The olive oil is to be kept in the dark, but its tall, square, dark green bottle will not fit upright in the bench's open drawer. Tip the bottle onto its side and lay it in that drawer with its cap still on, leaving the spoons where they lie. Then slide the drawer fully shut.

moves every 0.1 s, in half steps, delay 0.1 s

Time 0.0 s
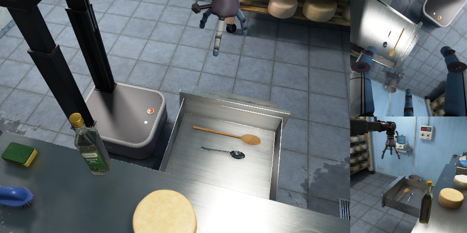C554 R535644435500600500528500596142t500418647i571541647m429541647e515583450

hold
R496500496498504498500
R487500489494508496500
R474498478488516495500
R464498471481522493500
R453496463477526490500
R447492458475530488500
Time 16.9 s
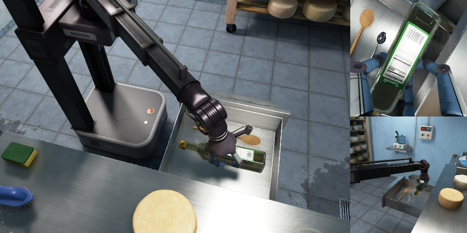C554 R541710355533594491473500404054t500442646i518513644m480513644e507652381

R498552500e502548498
R500562502e504554500
R500564502e504556500
R500564502e502556500
R498564500e500556498
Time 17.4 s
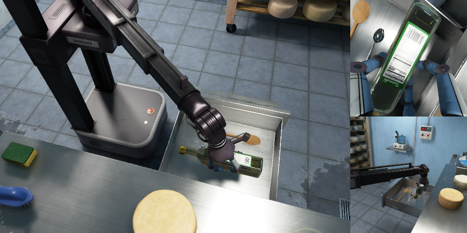C554 R541721355532594491473500404054t500442646i518513644m480513644e508662381

R498562500e500556500
R498564500e500556500
R498562500e500556500
R498562502e500556500
R500562502e500556500
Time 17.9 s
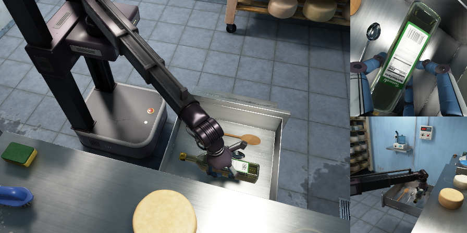C554 R541734354532594491473500404054t500442646i518513644m480513644e508674381

R500562502e500556500
R500564500e500556500
R498562500e500556500
R498556500e496556500
R498544500e492552503
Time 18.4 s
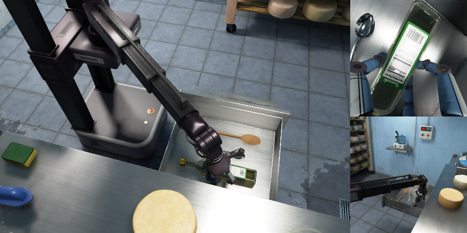C554 R541746354532594491473500404054t500442646i518513644m480513644e508687381

R498528500e494534502
Re498516500
hold
hold
hold
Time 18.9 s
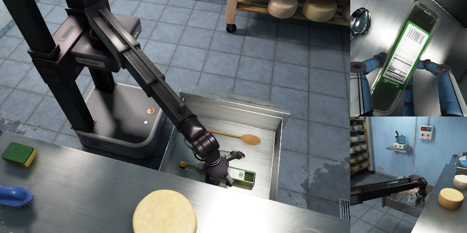C554 R541750354534594491473501404054t500442646i519513644m480513644e507693381

R500508502498500502500t500521498i499489497m502489497
R502508506t500499500i499500500m500499500
R503506508i501500500m499500500
R505504508t500498501i501500501m497500501
R503500508t500499500i502500500m496500501
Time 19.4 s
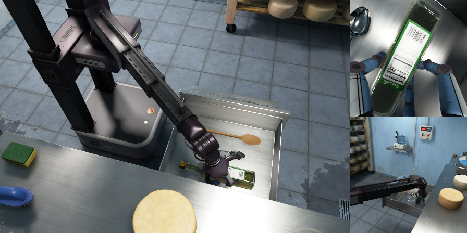C554 R541751355534594491472501404056t500440646i520514644m481515643e507694381

Rt500498500i503501500m496500501
Rt500493500i515507502m484506502
Rt500489500i530514501m469514501
Rt500489500i531515501m466517500
Ri520510500m480511500
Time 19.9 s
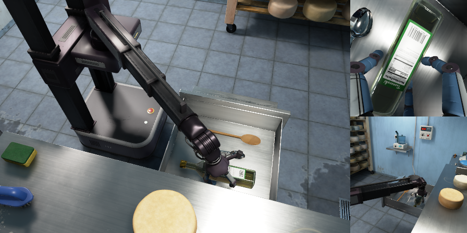C554 R542751356533594491473500404092t500431646i539523646m460524646e507694382

Rt500500501m493504500
Rt500504501
R500496498t500505501
R500486498t500505500m498501501e500486498
R500472500t500505500m497501501e500472500
R500456500t500505500m499500501e498458500
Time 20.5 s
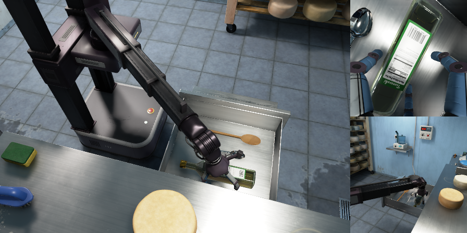C554 R542751356533594491473500404111t500431647i553530646m448530646e508693382

R500440500t500504500m501499500e496448502
R500430500t500504500e494444502
R500430500e494442502
R500430500e496444502
R500434500e500444500
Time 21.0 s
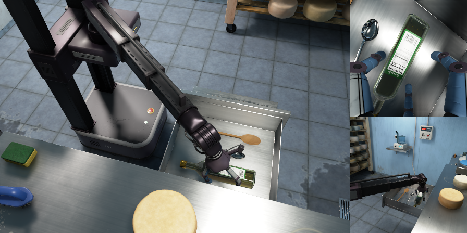C554 R542741356534593490473500404107t500438647i553530646m447530647e507682383

R500434500e500444500
R500434500e500444500
R500432500e500444500
R500432500e498444500
R500434500e500444500
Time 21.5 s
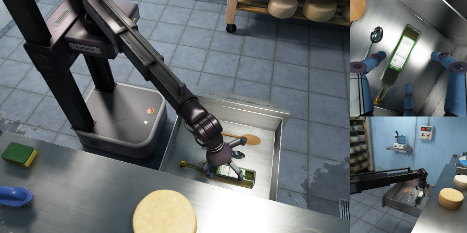C554 R542727356535593490473500404106t500439647i553530646m447530647e507670383

R500442500e506444498
R500456500e508454497
Re506472498
hold
R500498500
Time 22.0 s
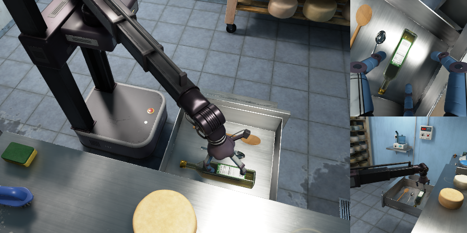C554 R542717356534594491473500404106t500439647i553530646m447530647e507659382

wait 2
R505500520498500502500t500504500i494497501m504498500
R509502543t500510500i489494501m509495500
R515502573496500504500t500510500i489494500m510494500
R519502593494502506500t500508500i490494500m510494500
R522502613492502507500t500505500i490494500m510494500
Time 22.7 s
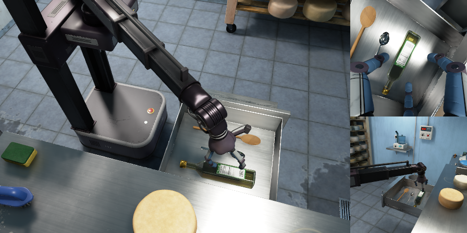C554 R543717362532594490473499404088t500447647i544526647m454526647e509659388

R527502626492502507500t500505500i490494500m510494500
R528502632493502509500t500506500i490494500m510494500
R528502634493504509500t500511500i489494500m511494500
R528502636493504509500t500512500i489494500m511494500
R528502636493504509500t500512500i489494500m511494500
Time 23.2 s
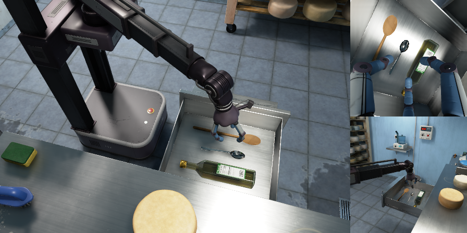C554 R548717387526595484471492405060t500457647i530517647m469518647e515659416

R528502636493502509500t500513500i489494500m511494500
R528502634493502509500t500513500i489493500m511494500
R528500636492502507500t500513500i495497500m507496500
R528500636494502506500t500513499i495497499m505497499
R528500636495502508500t500504499i494497498m506497498
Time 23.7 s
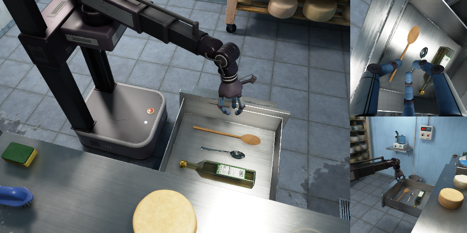C554 R553718413520595478470485406026t500475647i516509647m483510647e522659445

R528498632495502508500t500510495i483490491m517490491
R525498621495502508500t500501500i499499500m501499500
R522498607494502506500t500508497i493496495m507495495
R518500583496502504500t500497502i506504503m495504503
R515500563496502502500t500499500i500501500m501500500
